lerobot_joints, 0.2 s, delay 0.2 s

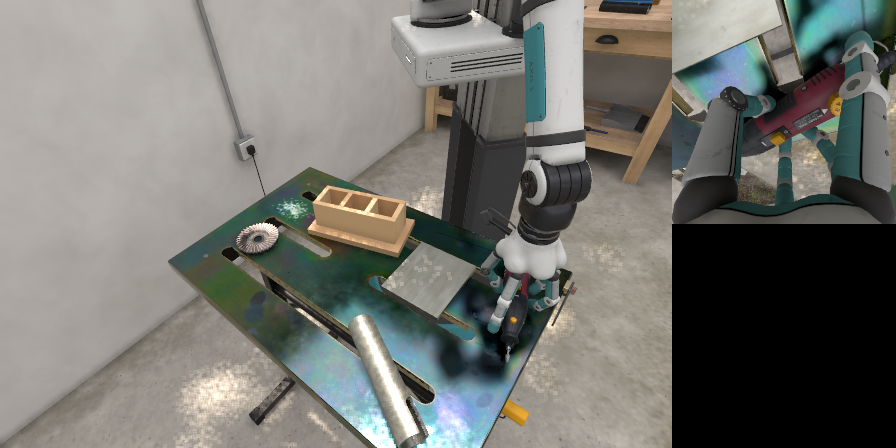R joints -91 62 89 0 29 -60, 45 564 26, 0 0 -100, -88 47 0, 43, tips 0 -30 146, 96 -31 142, 16 24 146, -16 25 145, -92 -30 144. Torso joints 834. Camera 346 973 598, 3 -76 -65, -99 6 -11
{"j1.pos": -91.4, "j2.pos": 61.8, "j3.pos": 89.1, "j4.pos": 0.1, "j5.pos": 28.9, "j6.pos": -60.4, "grip.pos": 27, "thumb_x.pos": 0.0, "thumb_y.pos": -29.8, "thumb_z.pos": 145.6, "index_x.pos": 95.9, "index_y.pos": -31.0, "index_z.pos": 142.5, "middle_x.pos": 15.7, "middle_y.pos": 24.4, "middle_z.pos": 145.6, "ring_x.pos": -15.6, "ring_y.pos": 24.6, "ring_z.pos": 145.4, "little_x.pos": -92.0, "little_y.pos": -29.9, "little_z.pos": 144.2, "t1.pos": 833.7}

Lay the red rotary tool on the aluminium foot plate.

{"j1.pos": -88.9, "j2.pos": 53.9, "j3.pos": 95.9, "j4.pos": 0.2, "j5.pos": 29.9, "j6.pos": -62.9, "grip.pos": 17, "thumb_x.pos": 0.0, "thumb_y.pos": 1.4, "thumb_z.pos": 127.0, "index_x.pos": 96.2, "index_y.pos": -30.9, "index_z.pos": 142.4, "middle_x.pos": 5.7, "middle_y.pos": -0.6, "middle_z.pos": 131.5, "ring_x.pos": -6.5, "ring_y.pos": -1.4, "ring_z.pos": 131.3, "little_x.pos": -90.4, "little_y.pos": -29.1, "little_z.pos": 144.9, "t1.pos": 834.0}
